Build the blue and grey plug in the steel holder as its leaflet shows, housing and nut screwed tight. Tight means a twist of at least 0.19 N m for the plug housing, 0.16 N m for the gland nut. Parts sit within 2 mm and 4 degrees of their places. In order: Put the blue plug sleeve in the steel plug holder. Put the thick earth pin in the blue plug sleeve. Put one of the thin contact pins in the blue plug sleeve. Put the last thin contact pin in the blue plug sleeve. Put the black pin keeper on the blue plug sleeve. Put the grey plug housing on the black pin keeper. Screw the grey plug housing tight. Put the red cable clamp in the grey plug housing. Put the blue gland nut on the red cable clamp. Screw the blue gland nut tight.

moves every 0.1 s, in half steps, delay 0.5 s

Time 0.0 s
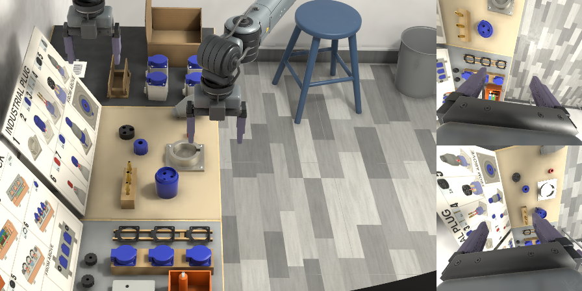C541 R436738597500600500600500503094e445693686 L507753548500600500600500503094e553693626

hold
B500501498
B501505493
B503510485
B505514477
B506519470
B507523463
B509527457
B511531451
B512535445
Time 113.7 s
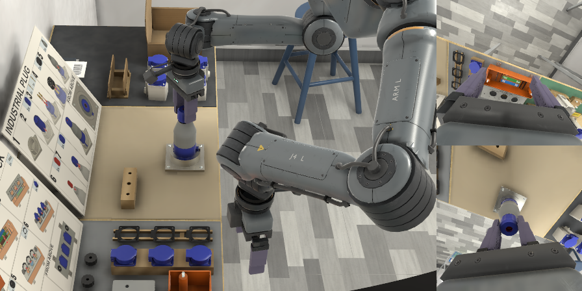C541 R489778598500600500442500582037e568722612 L524764480500600500522500402094e564665425

R500500500500594500500
R500500500500600500500
R500500500500602500500
R499500498500604500500
R499500498500602500500
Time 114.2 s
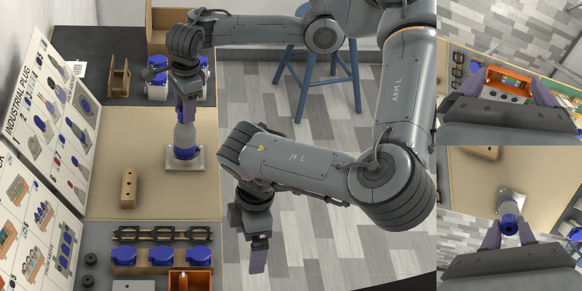C541 R489778598500600500459500591036e569722614 L525764480500600500522500402094e564665425

R500500500500602500500
R502500499499602498500
R502500499500602500500
R500500500500602500500
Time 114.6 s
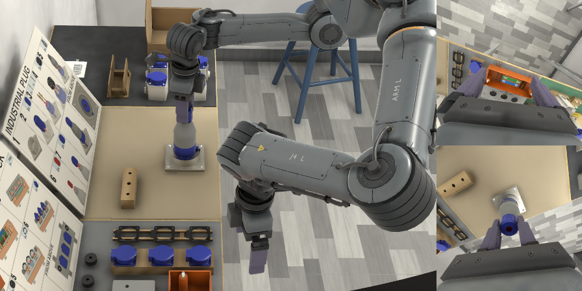C541 R489778598500600500532500595036e572722619 L525764480500600500522500402094e564665425

R500500500499604498500
R499500498499604498500
R501500497500602500500
R502500499500602500500
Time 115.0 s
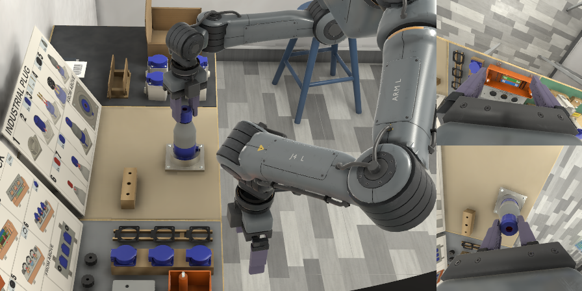C541 R489778598500600500590500544036e573722624 L524764480500600500522500402094e564665425

R500500500499602498500
R499500498499602498500
R501500497500604500500
R501500497500602500500
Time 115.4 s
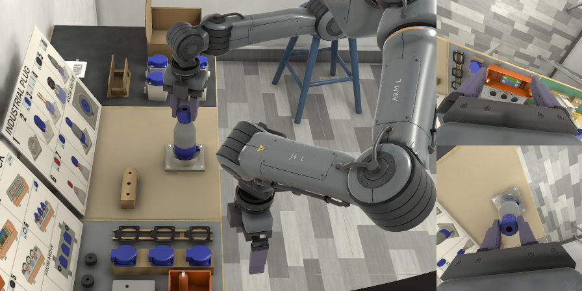C541 R489778598500600500594500466036e574722628 L524764480500600500522500402094e564665425

R499500498497602499500
R499500498497602499500
R501500497498602501500
R501500497500602500500
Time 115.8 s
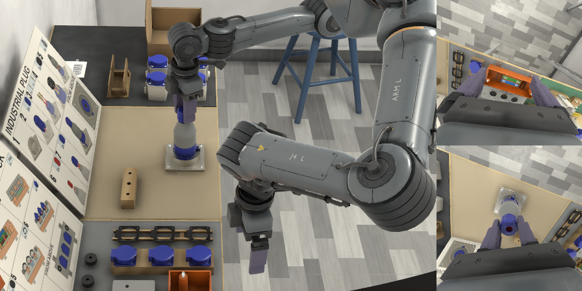C541 R489778598500600500543500410036e572722632 L524764480500600500522500402094e564665425

R499500498498602501500
R499500498498604501500
R499500498500604500500
R499500498500602500500
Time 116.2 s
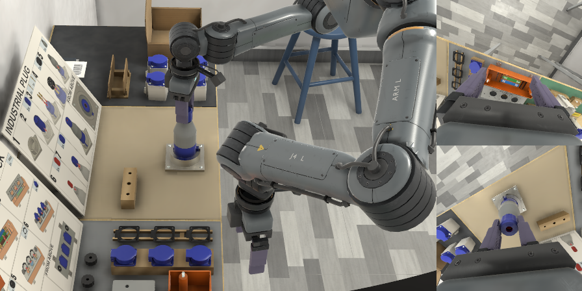C541 R489779598500600500466500406036e569722635 L525764480500600500522500402094e564665425

R500500500498602501500
R500500500498602501500
R499498498500602500500
R499500498500602500500e485500505
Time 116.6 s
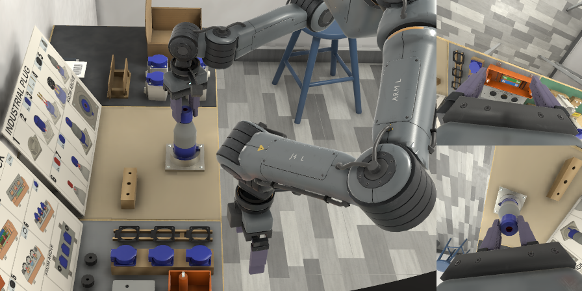C541 R489779598500600500409500458036e565722638 L525764480500600500522500402094e564665425

R499500498500604500500e503500496
R502500499500600500500
R500500500498582501500e499500498
R500500500499562498500
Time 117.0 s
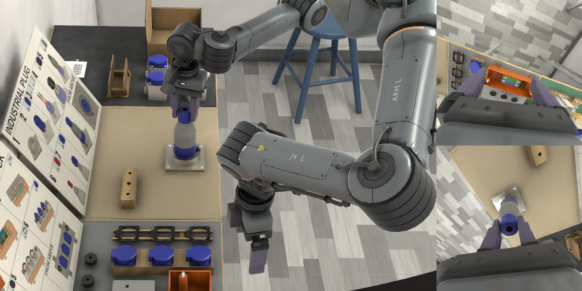C541 R489779598500600500406500535036e559722639 L525764480500600500522500402094e564665425

R500498500500534500500
R500498500500510500500
hold
R499500498
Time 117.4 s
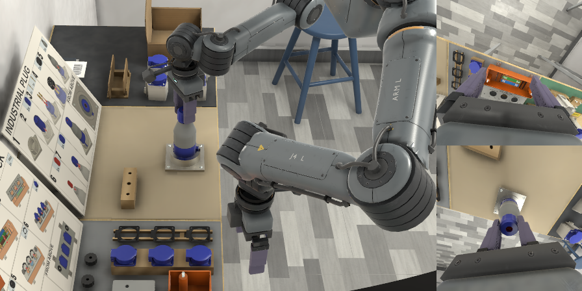C541 R489779598500600500450500587036e557722640 L525764480500600500522500402094e564665425

hold
R500498500500500500512
hold
hold
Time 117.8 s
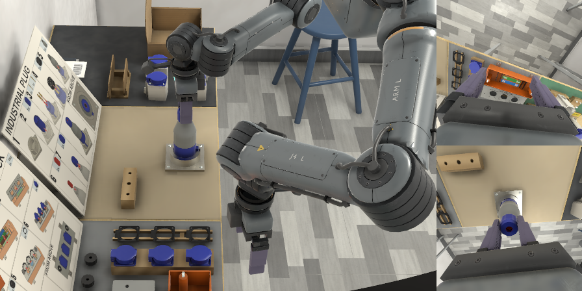C541 R489779598500600500486500599036e556722641 L525764480500600500522500402094e564665425

R499500498
R500500500500498500500
R500500500500480500500
R500500500500456500500
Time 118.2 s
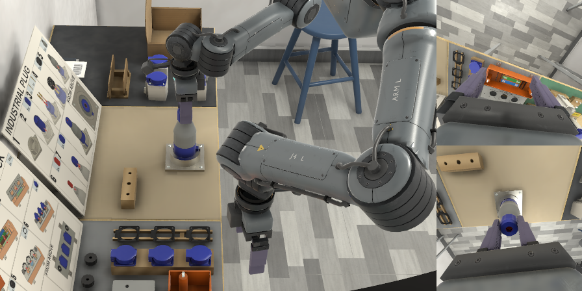C541 R489779598500600500486500599036e555722641 L525764480500600500522500402094e564665425

R500500500500430500500
R500500500500410500500
R500500500498400501500
R500500500498398501500
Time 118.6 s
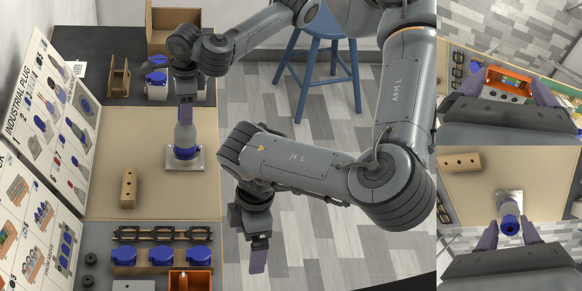C541 R489779598500600500486500599048e555722641 L524764480500600500522500402094e564665425

R503500501500396500500
R500500500500396500500
R498500501500398500500
R500500500500398500500
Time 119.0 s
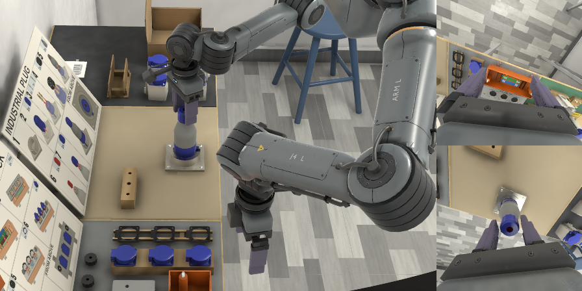C541 R489779598500600500440500580048e559722640 L525764480500600500522500402094e564665425

R500500500498398501500
R500500500498398501500
R502500499500398500500
R500500500500398500500
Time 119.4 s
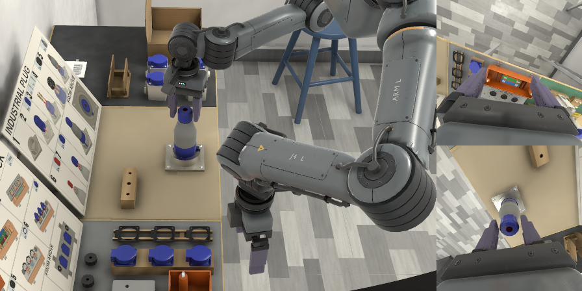C541 R489779598500600500403500523048e565722637 L525764480500600500522500402094e564665425

R500500500500398500500
R500500500500398500500
R500500500500398500500
R499500498500398500500
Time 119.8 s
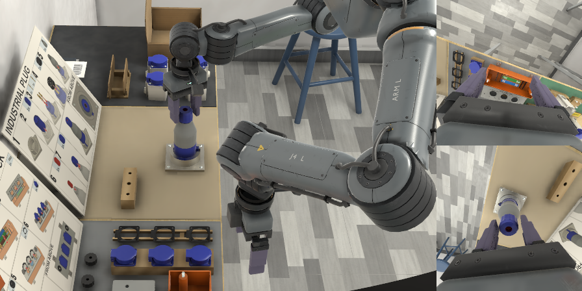C541 R489779598500600499421500439048e570722634 L525764480500600500522500402094e564665425

R500500500500398500500
R500500500500398500500
R500500500498398501500
R500500500498398501500
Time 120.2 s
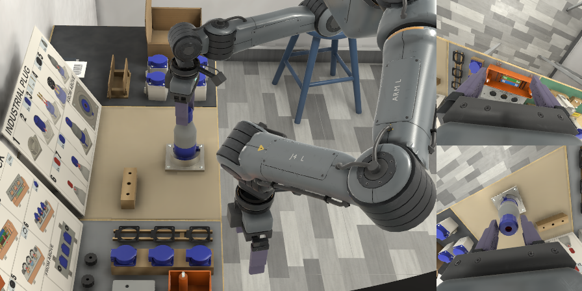C541 R489779598500600500488500401048e573722632 L525764480500600500522500402094e564665425

R500500500500398500500
R498500501500398500500
R500500500500398500500
R502500499500398500500
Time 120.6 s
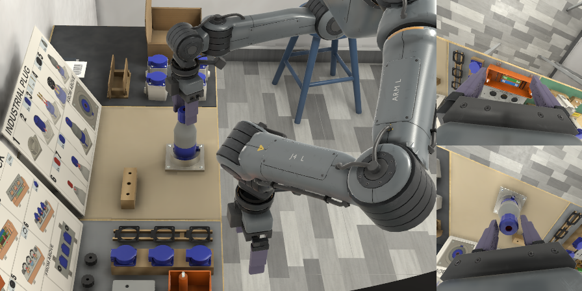C541 R489779598500600500562500421048e574722628 L524764480500600500522500402094e564665425

R500500500500398500500
R498500501500398500500e484500470
R500500500500398500500
R500500500500398500500
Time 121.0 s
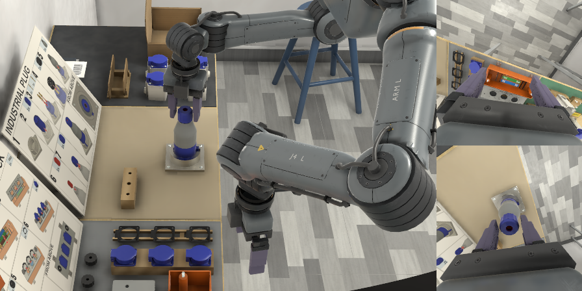C541 R489779598500600499599500489048e573722623 L524764480500600500522500402094e564665425

R500500500500396500500
R500500500500396500500e493500486
R499500498500398500500e500500500
R500500500500400500500e499500498
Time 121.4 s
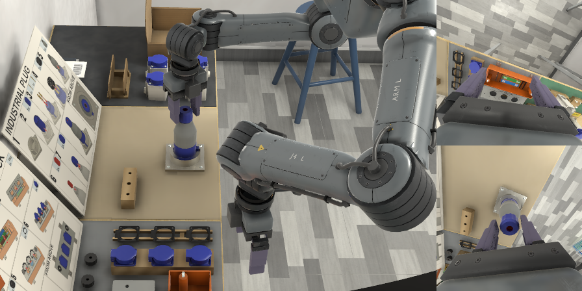C541 R489779598500600500578500562048e571722618 L525764480500600500522500402094e564665425

R500500500500414500500e499500498
R500500500500432500500
R501500502500460500500
hold
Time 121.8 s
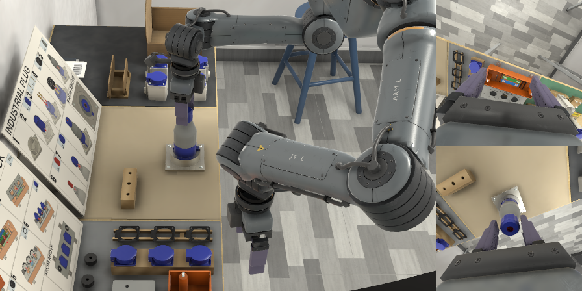C541 R489779598500600500510500599048e568722613 L524764480500600500522500402094e564665425

hold
R500500500500500500460
R499500498500500500460
R500500500500500500460
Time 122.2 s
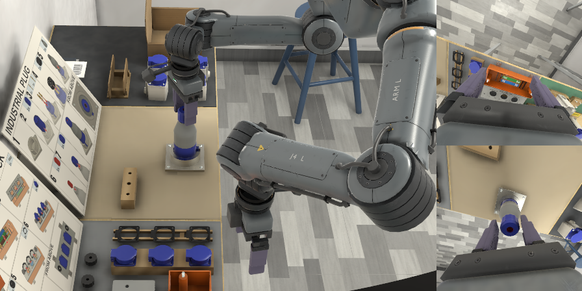C541 R489779598500600500447500585048e568722613 L525764480500600500522500402094e564665425

hold
hold
R501500497500500500490
R501500497500502500490
R500500500500520500490
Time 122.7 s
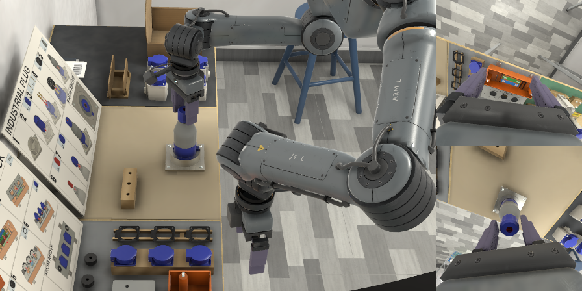C541 R489779598500600500442500582048e567722612 L525764480500600500522500402094e564665425

R500500500498544501500
R500500500500570500500
R500500500500592500500
R500500500500602500500
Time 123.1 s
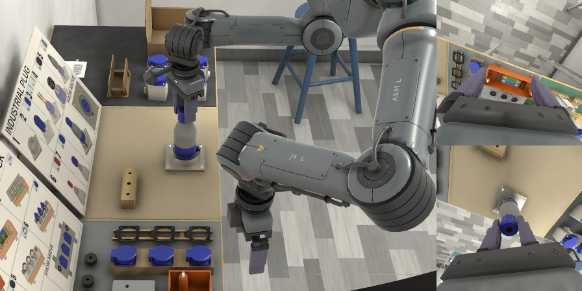C541 R489779598500600500442500582037e567722612 L524764480500600500522500402094e564665425

R502500499500602500500
R501500497500602500500
R499500498500602500500
R499500498498604501500
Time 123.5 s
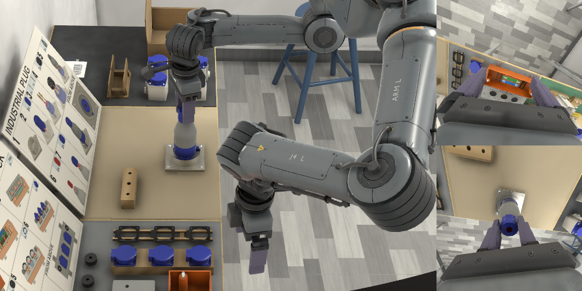C541 R489779598500600500471500596037e569722615 L525764480500600500522500402094e564665425

R500500500498604501500
R501500497500602500500
R499500498500602500500
R500500500500602500500
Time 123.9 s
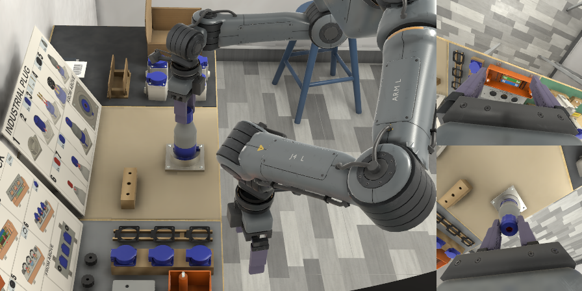C541 R489779598500600500547500588037e572722621 L524764480500600500522500402094e564665425

R500500500498604501500
R500500500500602500500
R499500498500602500500
R499500498500602500500
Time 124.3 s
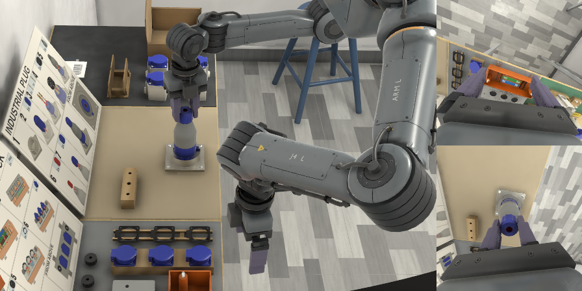C541 R489779598500600500596500529037e573722625 L525764480500600500522500402094e564665425

R500500500498602501500
R500500500498604501500
R499500498500602500500
R499500498500602500500
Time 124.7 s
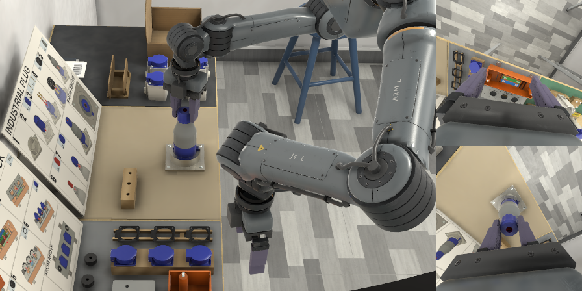C541 R489779598500600500588500452037e573722629 L525764480500600500522500402094e564665425

R499500498500604500500
R500500500500604500500
R500500500498602501500
R500500500500602500500
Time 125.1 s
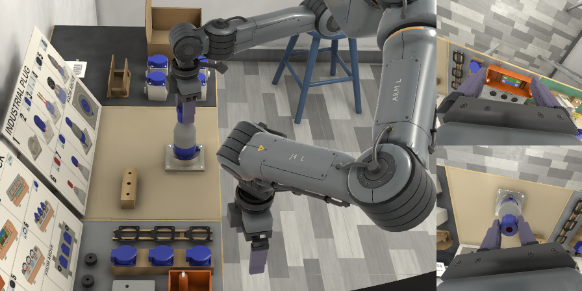C541 R489779598500600500527500404037e572722633 L525764480500600500522500402094e564665425

R499500498500602500500
R499500498500602500500e470502508
R500500500500602500500
R500500500498602501500
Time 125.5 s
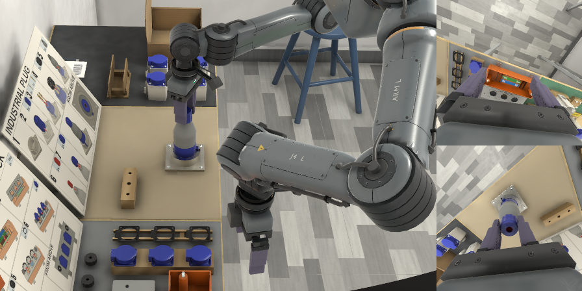C541 R489779598500600500459500409037e569722635 L525764480500600500522500402094e564665425

R500500500500602500500
R500500500500604500500
R500500500500602500500e488500503
R500500500500580500500
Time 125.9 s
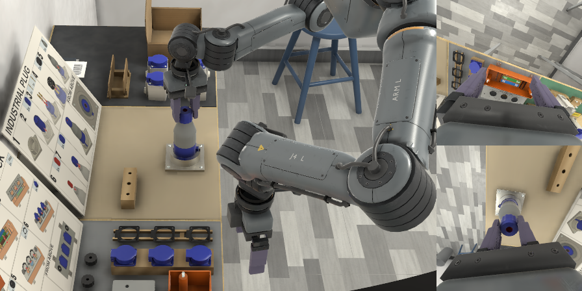C541 R489779598500600500404500474037e563722638 L525764480500600500522500402094e564665425

R500500500500552500500e502500499
R500500500499538498500
R500500500500536500500e502500499
R502498499500530500500
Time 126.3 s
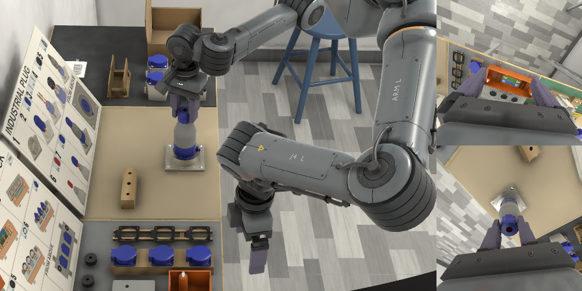C541 R489779598500600500414500550037e558722639 L524764480500600500522500402094e564665425

R502498499500520500500
R499500498500514500500
R499500498499514498500e504500498
R500500500499514498500
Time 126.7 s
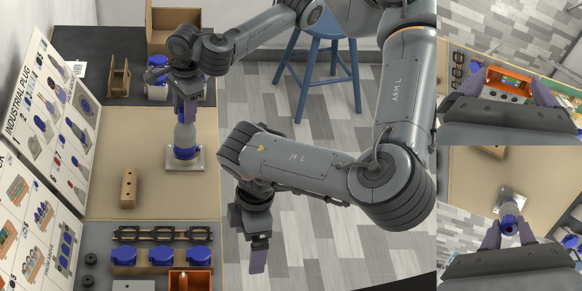C541 R489779598500600500446500584037e557722639 L525764480500600500522500402094e564665425

R502498499498514501500
R502498499500514500500
R499500498500514500500
R499500498499514498500
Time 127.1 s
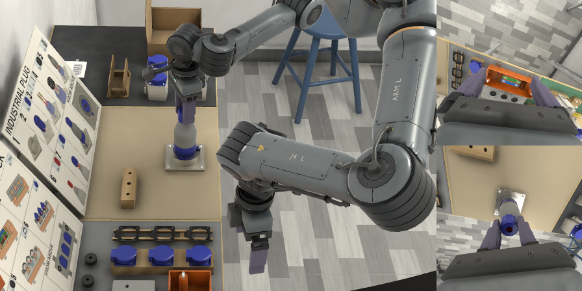C541 R489779598500600500460500592037e557722640 L525764480500600500522500402094e564665425

R500500500500496500500
hold
hold
hold
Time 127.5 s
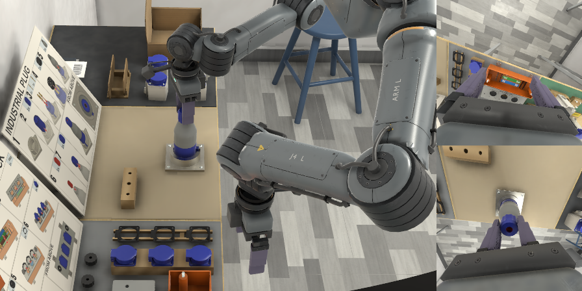C541 R489779598500600500469500595037e557722640 L525764480500600500522500402094e564665425

hold
R500500500500500500523
hold
hold
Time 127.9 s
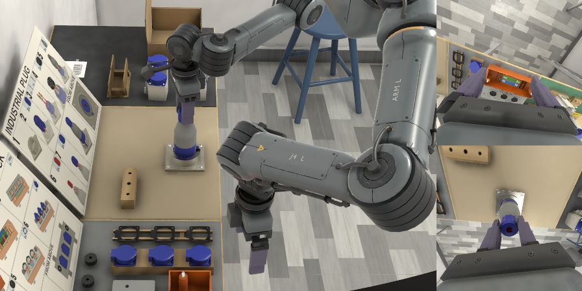C541 R489779598500600500469500595037e557722640 L525764480500600500522500402094e564665425

hold
hold
hold
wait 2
R500498500 L500498500
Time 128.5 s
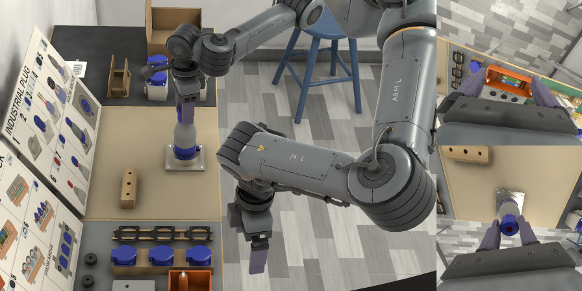C541 R489779598500600500469500595039e557722640 L524764480500600500522500402094e564665425

R500488500e499488503 L500488500e500488500
R500474500e500472500 L500474500e500474500
R500460500e499460503 L500460500e500462500
R500450500e493456512 L500450500e500456500
R500452500e493456512 L500452500e500456500
R500456500e498460505 L500456500e500458500
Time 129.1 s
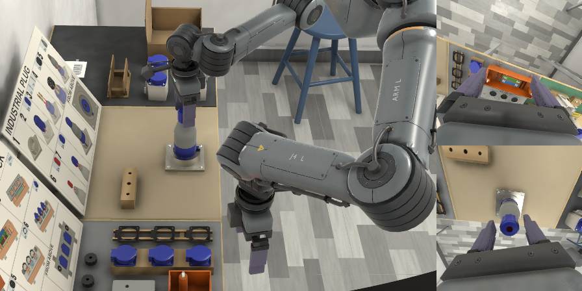C541 R489779598500600500469500595060e557722640 L525764480500600500522500402094e564665425

R502462499e502462499 L500462500e500462500
R500464500e501462497 L500464500e500464500
R500464500e501462497 L500464500e500462500
R500464500e501462497 L500464500e500462500
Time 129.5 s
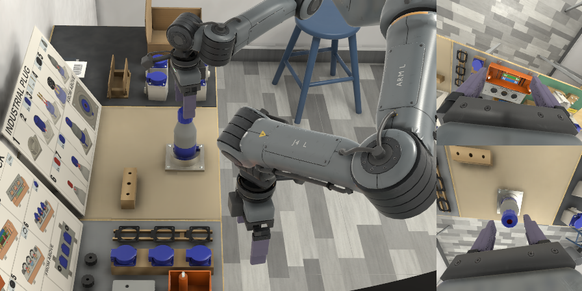C541 R489772598500600500469500595060e556715641 L525757480500600500522500402094e565657425

R500472500e507464488 L500472500e499466503
R500486500e510476484 L501486502e499478503
Re505490493
L500500500
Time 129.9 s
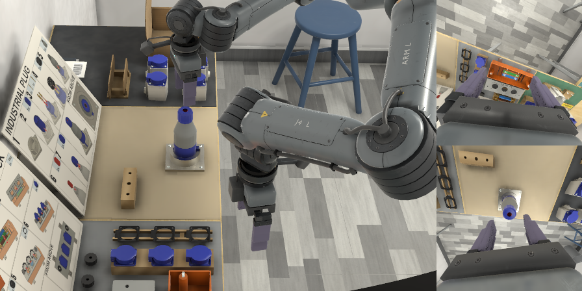C541 R489761598500600500469500595060e556706642 L524746480500600500522500402094e565648425

hold
hold
hold
hold
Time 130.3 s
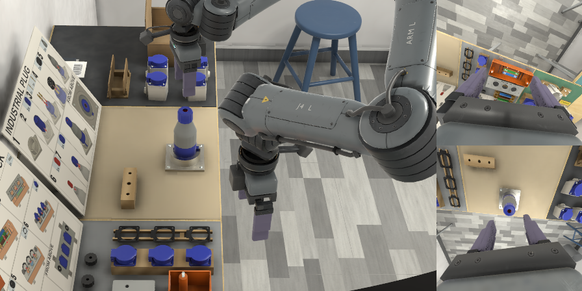C541 R489755598500600500469500595060e557699640 L524740480500600500521500402094e564641425

hold
hold
hold
hold
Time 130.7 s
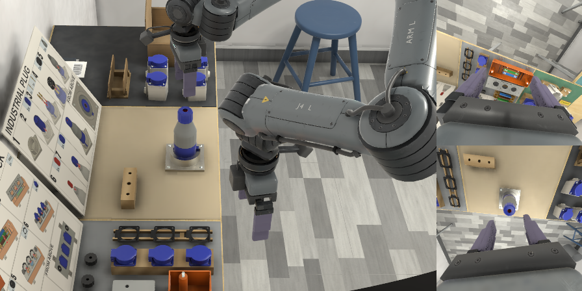C541 R489756598500600500469500595060e557699640 L525740480500600500522500402094e564641425

hold
hold
hold
hold
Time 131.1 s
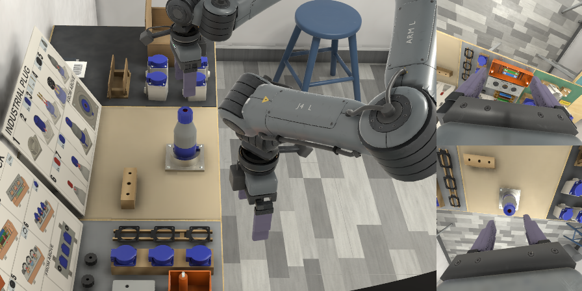C541 R489755598500600500469500595060e557699640 L525740480500600500522500402094e564641425

hold
hold
hold
hold
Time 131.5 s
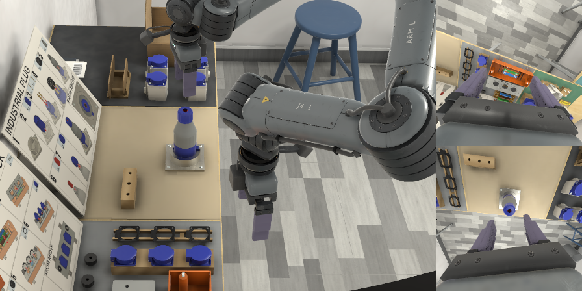C541 R489755598500600500469500595060e557699640 L525740480500600500522500402094e564641425

done
